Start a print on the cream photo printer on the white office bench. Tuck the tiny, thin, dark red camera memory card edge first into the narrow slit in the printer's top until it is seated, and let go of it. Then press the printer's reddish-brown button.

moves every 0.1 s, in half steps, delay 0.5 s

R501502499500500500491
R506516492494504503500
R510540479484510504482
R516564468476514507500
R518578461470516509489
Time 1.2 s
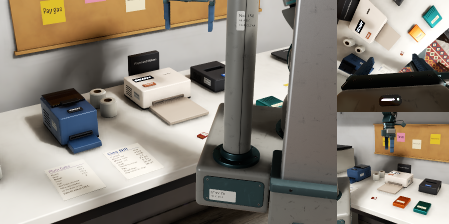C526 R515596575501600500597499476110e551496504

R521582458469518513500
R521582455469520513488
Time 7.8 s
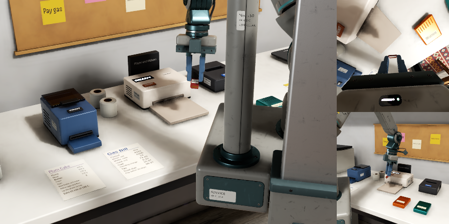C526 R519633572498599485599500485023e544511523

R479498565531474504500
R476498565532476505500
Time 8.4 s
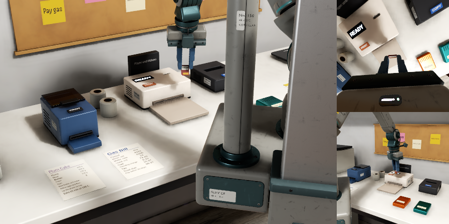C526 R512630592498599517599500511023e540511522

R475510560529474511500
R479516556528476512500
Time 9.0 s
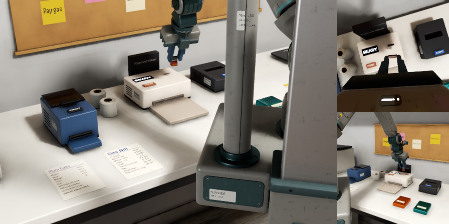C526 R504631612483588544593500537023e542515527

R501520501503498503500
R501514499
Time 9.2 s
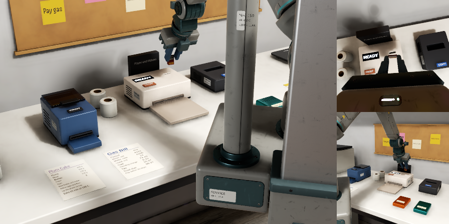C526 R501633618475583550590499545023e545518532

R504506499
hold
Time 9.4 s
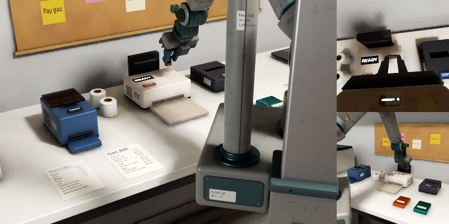C526 R500636621469578554587500550023e548522537

hold
hold
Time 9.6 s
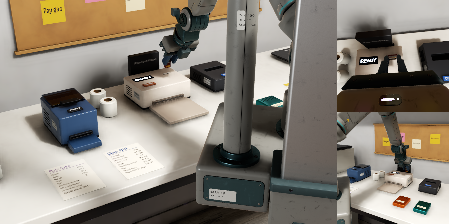C526 R499638621467576555586500551023e550524539

R499506496500500497500
R496510493500498494500
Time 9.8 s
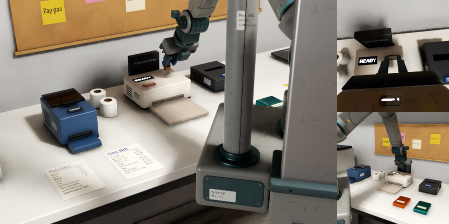C526 R499639621467577555586500551023e550525540

R496514493502498496500
R500514497
R503516497
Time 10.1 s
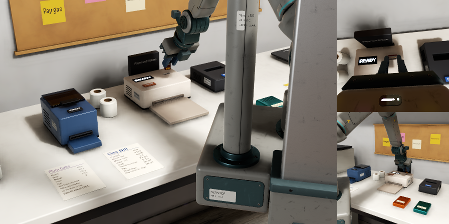C526 R499639621467577555586500551023e550525540

R501514499
R503510500
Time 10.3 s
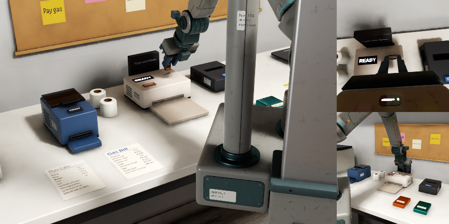C526 R499639621468577555586499551023e549525540

R504510499
hold
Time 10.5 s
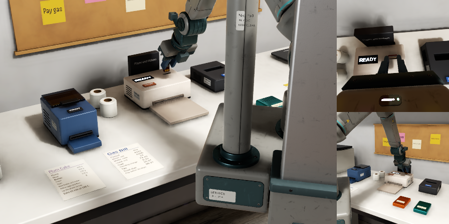C526 R499641620469577555585498552023e547525539

hold
R504500499
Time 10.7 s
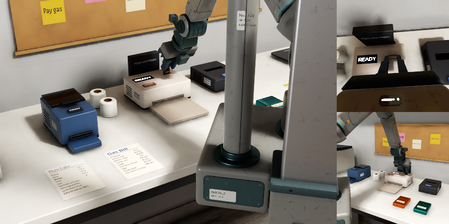C526 R499642620469577555585498552023e546526540

R504490499
R506484500497502503500
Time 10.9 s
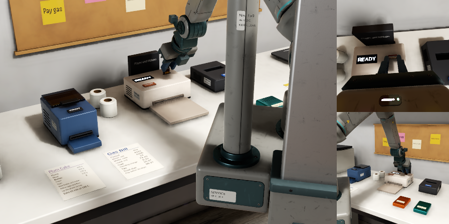C526 R498642620468577556585498552023e546527540

R506482500500502506500
R506490500
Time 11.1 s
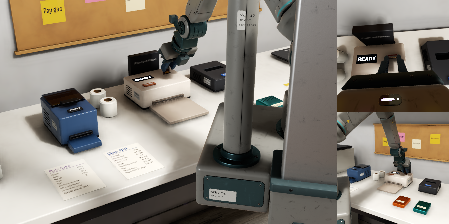C526 R498642620468576556585498552023e546527540

hold
hold
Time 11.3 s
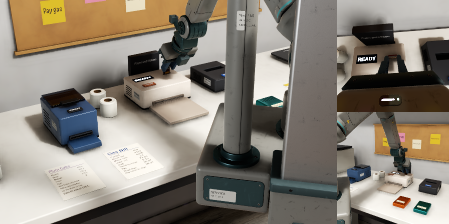C526 R499642620468577555585498552023e546527540

hold
hold
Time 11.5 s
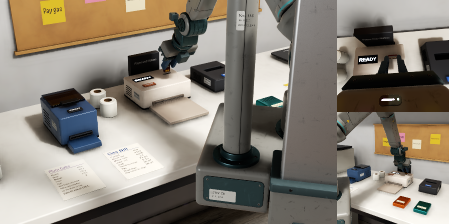C526 R499640620468577555586499551023e547526540

R499506499500500497500
R496510498502498496500
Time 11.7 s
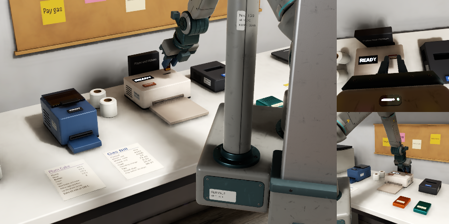C526 R499639621467577555586500551023e549525540

R497512500
R501512501
R503512500
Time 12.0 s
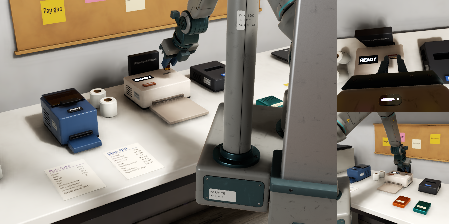C526 R499639621467576555586500551023e549525540

R501512499
R503510497
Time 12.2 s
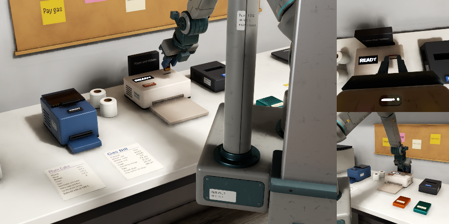C526 R499640621468577555586499551023e548525540

R504508499
R506506500
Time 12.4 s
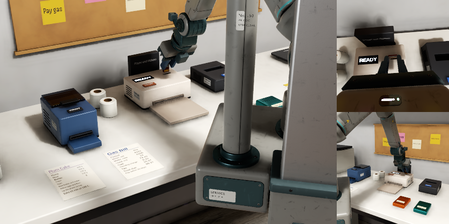C526 R498641621468577556585498552023e547526539

hold
hold
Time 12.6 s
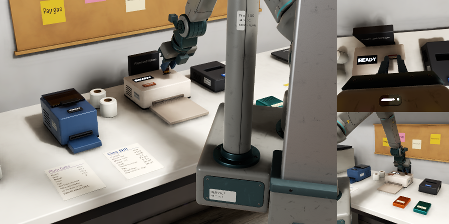C526 R498642621468577556585498552023e546527540

R501502499
hold
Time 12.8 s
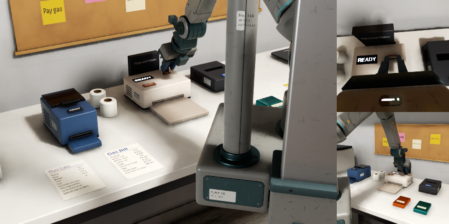C526 R498643621468577556585498552023e546527540

R501504499
R504508499
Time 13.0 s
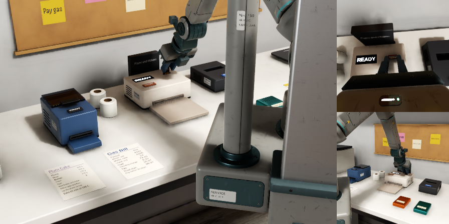C526 R498643621468577556585498552023e546527541

R504512499
R504516499
R503512500
R503510500
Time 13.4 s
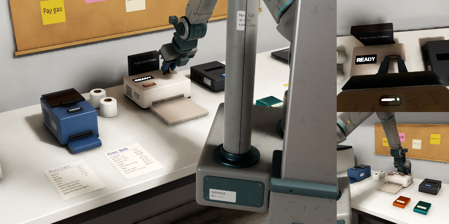C526 R498643621468577556585498552023e546528541

hold
hold
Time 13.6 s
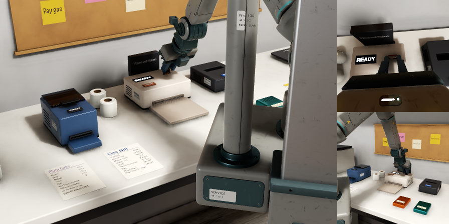C526 R499644621468577556585498552023e546528541

R503504500499500499516
R503502500
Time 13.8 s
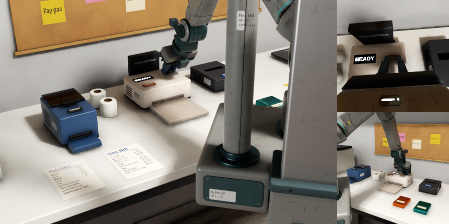C526 R499645621468577556585498552023e546529541

hold
hold
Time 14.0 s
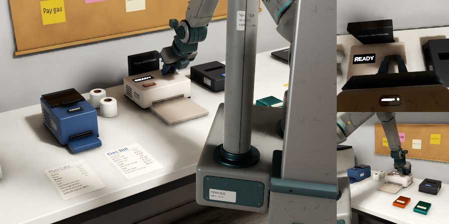C526 R499646621468577556585498552023e546529542

hold
hold
R506486489
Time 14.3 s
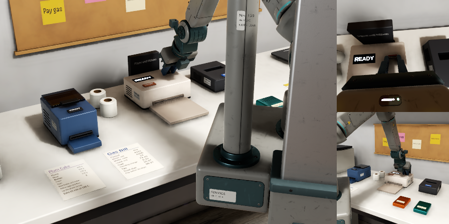C526 R499646621468577556585498552034e546529542

R505474476496500501486
R492466460486500503500
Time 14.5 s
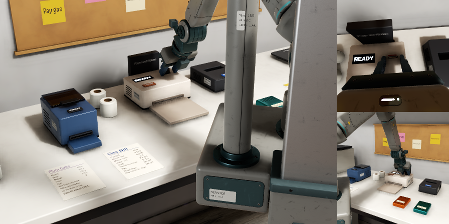C526 R499646621469577555585497552039e546529542

R479472449476500504473
R462482440470498504500
R452490438467498504500
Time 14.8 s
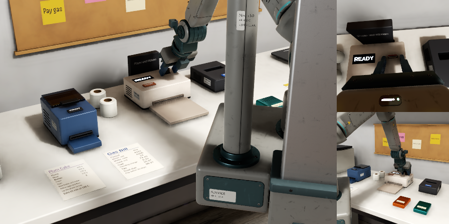C526 R499646621469577555585497552039e546529542

R449496441467498504500
R452500447469498502500
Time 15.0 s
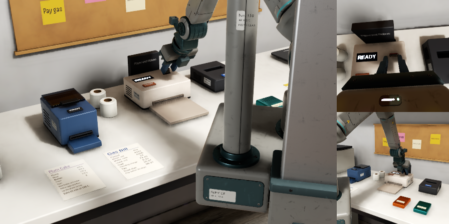C526 R499642618468578554585499552025e546527540

R460508455476498504500
R470516465483498502500
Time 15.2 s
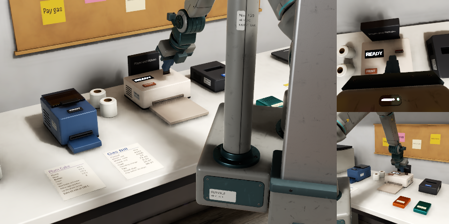C526 R496640613467582547585505552000e549523538

R484526477490498501500
R492530488
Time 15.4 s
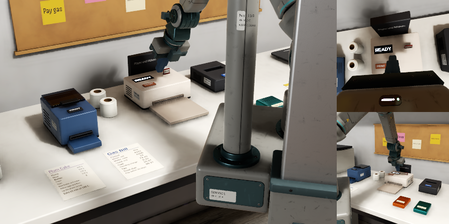C526 R490639607466587537585511552000e550522538

R499526496
R501520499
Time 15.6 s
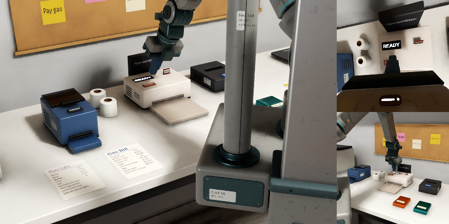C526 R485639601465590527584517551000e549522538

R501512499
R501510499
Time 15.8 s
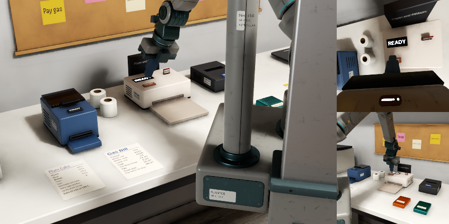C526 R482641598464591523584520550000e549524539

hold
R503506500
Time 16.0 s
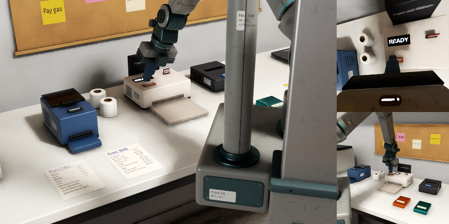C526 R481644598464591522584521550000e548526540

hold
hold
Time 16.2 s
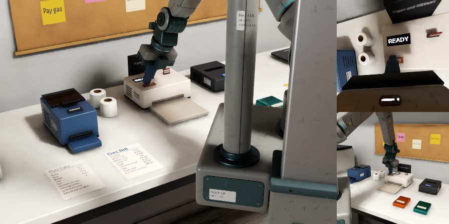C526 R481645598464591522584521550000e548527541

R503496500
R501484499500500500510
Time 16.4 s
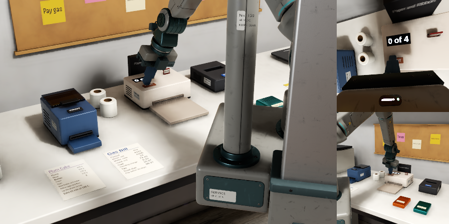C526 R481646598464591522584521550000e547527541

R503470497500500500508
R506460494501500501537
R512450486
R516442476500500500540
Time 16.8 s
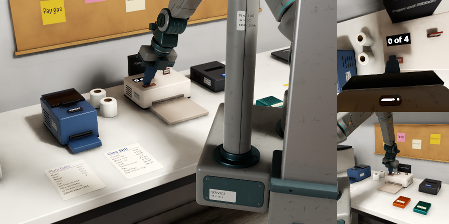C526 R481646598464591522584521550000e547527541

R519440471500500500528
R522448468500500500511
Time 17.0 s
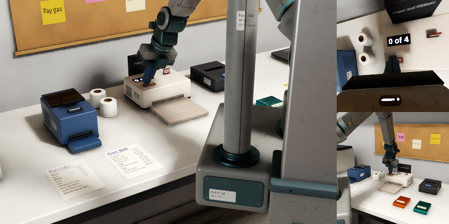C526 R481644598464591522584521550010e548526540

R520460472
R516470476
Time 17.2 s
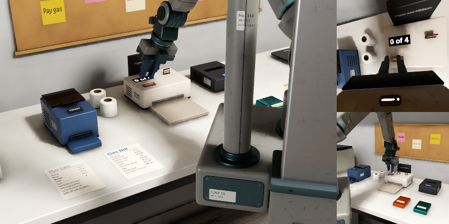C526 R482639597464591522584521550034e548524539

R510484485
hold
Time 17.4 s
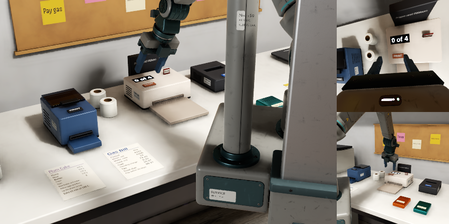C526 R483633594464591522584521550065e550519536

hold
hold
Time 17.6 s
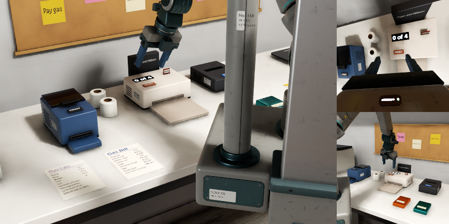C526 R485628591464591523584521550071e553514532

hold
hold
